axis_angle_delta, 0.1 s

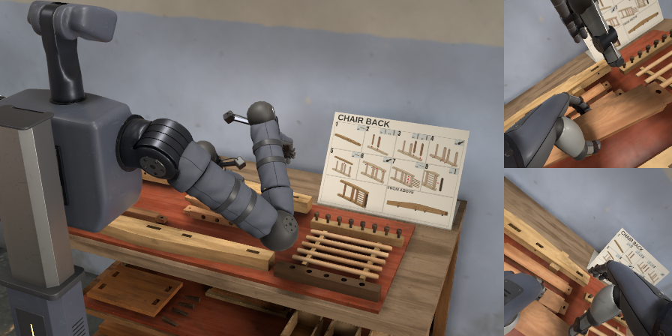R 498 -297 226, 0 0 -100, 100 0 0, 96, tips 15 -12 123, 21 106 124, 4 106 125, -13 107 122, -28 104 102. L 442 -213 107, -7 -16 -98, -100 7 6, 50, tips 14 -14 124, 24 -79 125, 7 -80 125, -10 -42 56, -22 -41 51. Base. Camera -985 -917 1000, 82 38 -43, 41 -91 -1

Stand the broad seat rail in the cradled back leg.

right position: 0.0 0.0 0.0; thumb: 0.0 0.0 0.0
left position: 1.3 1.8 1.4; rotation: 0.36 -0.39 -0.84 9.0; gripper: 3.5; thumb: 0.3 -3.2 -0.8; index: -0.2 2.0 -0.4; middle: -0.1 1.4 -0.3; ring: 0.0 0.0 0.0; little: 0.1 0.0 0.0
base: 0.0 0.0 0.0
